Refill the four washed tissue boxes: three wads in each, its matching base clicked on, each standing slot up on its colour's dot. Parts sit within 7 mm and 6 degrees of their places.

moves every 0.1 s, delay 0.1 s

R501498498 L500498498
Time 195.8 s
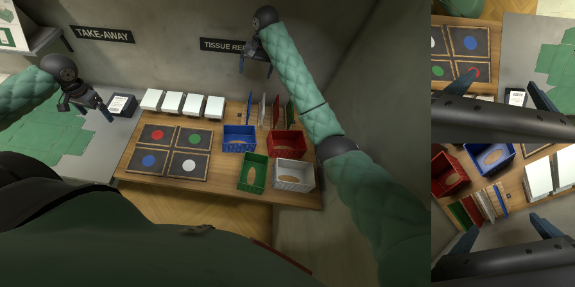C558 R543638422500600500405500531110e594630316 L384647372500600500405500531110e317597264

B500501500
B499504500
B498508499
B497512499
B497516498
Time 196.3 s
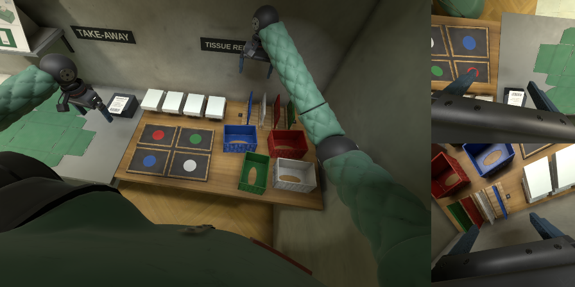C558 R542638422500600500405500531110e593629316 L383647371500600500405500531110e316597264

B496520498
B495524498
B494528498
B494531497
B493534497
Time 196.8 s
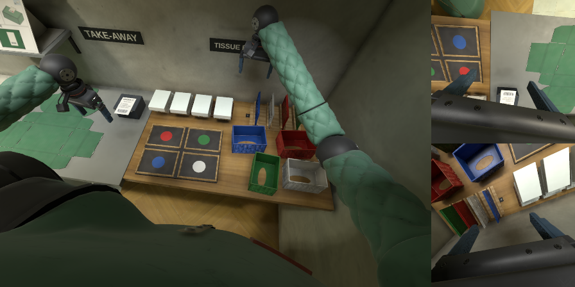C558 R542638422500600500405500531110e594629316 L384647372500600500405500531110e317597264

B492537497
B492539496
B492541496
B491544496
B491546496
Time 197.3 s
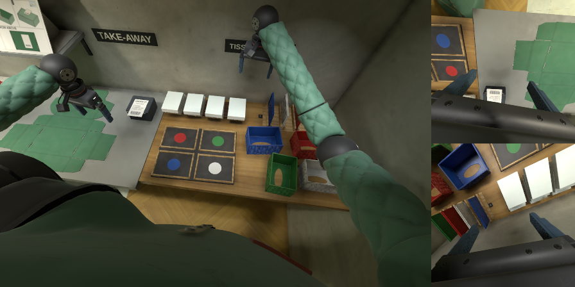C558 R543638422500600500405500531110e596629316 L384647372500600500405500531110e319597263

B491546496
B490548496
B490548496
B490547496
B490548496
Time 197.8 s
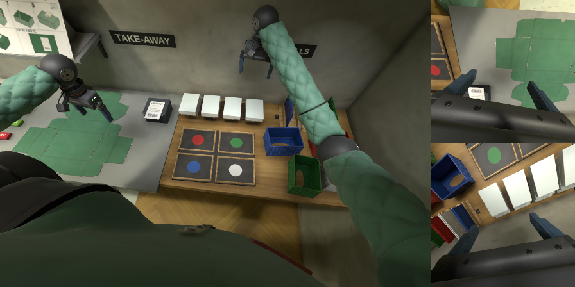C558 R543638422500600500405500531110e597629316 L384647371500600500405500531110e320597263

B490548496
B491546496
B491545496
B491543496
B491541497
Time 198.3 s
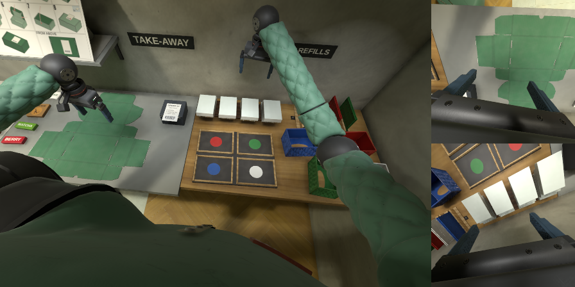C558 R543638422500600500405500531110e597629316 L384647371500600500405500531110e320597263

B492538497
B493536497
B494533497
R501499499 L502498499 B494530497
B494526497
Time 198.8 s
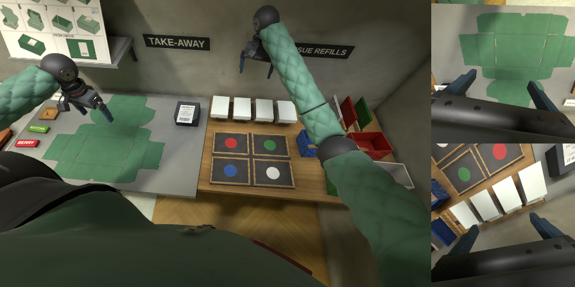C558 R543638422500600500405500531110e596630316 L385647372500600500405500531110e319597264

B495523498
B496519498
B497515499
B498511499
B499507499
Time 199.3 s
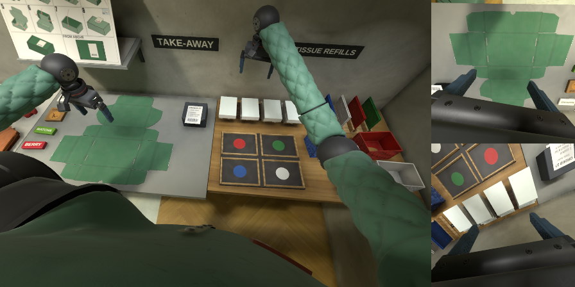C558 R544638422500600500405500531110e595630316 L385647371500600500405500531110e318597264

hold
hold
hold
hold
hold
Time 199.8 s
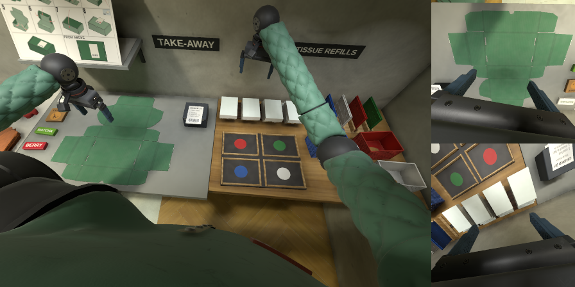C558 R543638422500600500405500531110e594630316 L385647371500600500405500531110e317597264

hold
hold
hold
hold
hold
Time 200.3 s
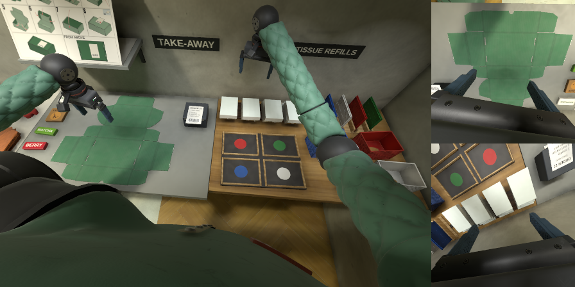C558 R543638422500600500405500531110e594629316 L385647371500600500405500531110e317597264

R515503497500499500460e516490502 L514502503500499500490
R529507496500498500460e536483499 L528506508500498500500
R538510497500498500460e544479497 L536507511500498500500
R538510497500498501460e542477497 L537508511500498500500
R535509497500498501466e538478496 L534508510500498500500
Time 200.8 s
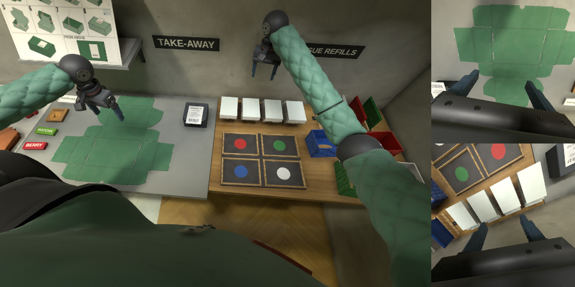C558 R554642421501600500404501529060e607625314 L396650375500600500404500529100e317592274

R527506497e527481498 L527506507501498500500e502475540
R523505496500499500500e517489498 L522505505501498499500e504482533
R520504496 L519504504e507495527
R521505496500499500500 L519504504500499499500e511514522
R525507497500498500500 L523504506500498500500
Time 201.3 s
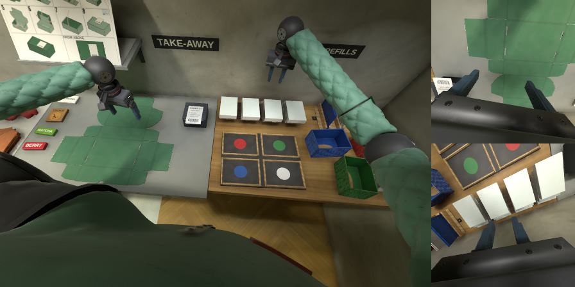C558 R567646420500600500404500527036e623618310 L409655379500600500403500526100e318581292

R532509497500498500500 L529506508500498500500
R535510497500498500500 L535507510500498500500
R540511497501498500500 L540509512501498500500
R547513496501497500500 L546511514501497500500
R552514495500497500500 L550513515500497500500
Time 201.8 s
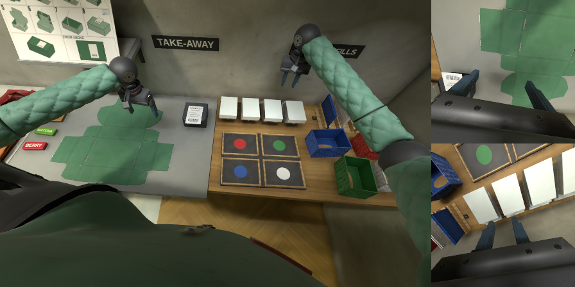C558 R585652419500600500403500523036e631618304 L426659385500600500402500522100e329603300

R553515495500497500500 L552513516500497500500
R552515495500497500500e516494490 L551513516501496500500
R551515495500497500500e515493491 L549513515501496500500
R551514495500497500500 L549513515500497500500
R551515495501497500500 L548512514500497499500
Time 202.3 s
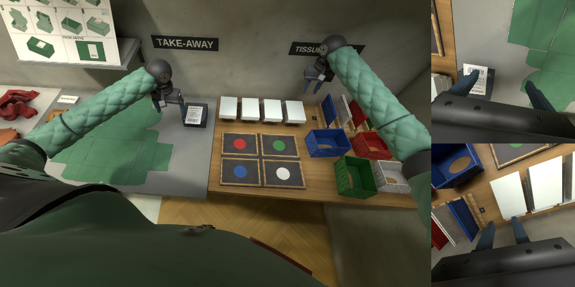C558 R614662417500600499401500517036e643616293 L455668395499600500401499515100e357631317

R551515495501497500500 L543511513501497499500
R550514495500497500500 L535509510501498500500
R544512496500497500500 L528506508501498500500
R534508496 L523505506
R526506497501498500500 L516503505500499500500
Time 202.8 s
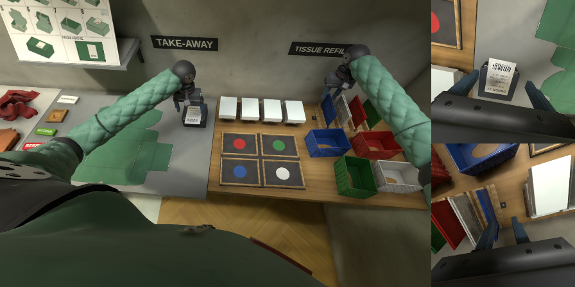C558 R638669415500600500401500512036e648615288 L472673401500600500401500511100e373640324

R524505497 L508501501
R518504497500499500500
R508501498
hold
hold
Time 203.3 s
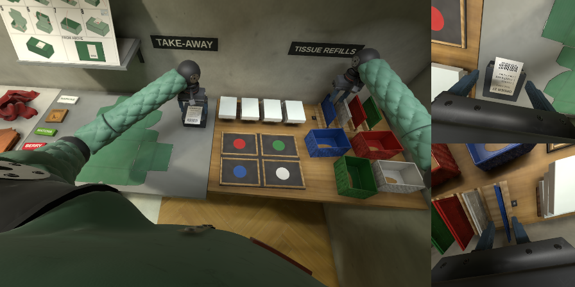C558 R645672414499600500400499510036e649614286 L474673401500600500401500511100e375641325

hold
hold
L500498499
R499497498 L499497498
hold
hold
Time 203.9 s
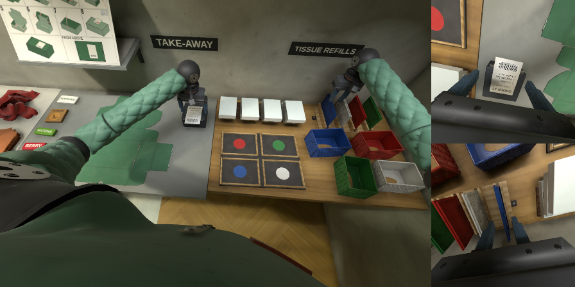C558 R645671414500600500400500510036e649614286 L474673401500600500401500511100e375640325

hold
hold
Re488505509
Re482514509
Re477520509
Re475520510
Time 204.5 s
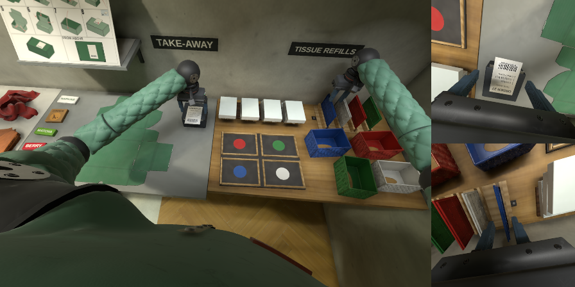C558 R645671414499600500400499510036e647617286 L474673401500600500401500511100e375640325

Re475518511
Re475516511
hold
hold
hold
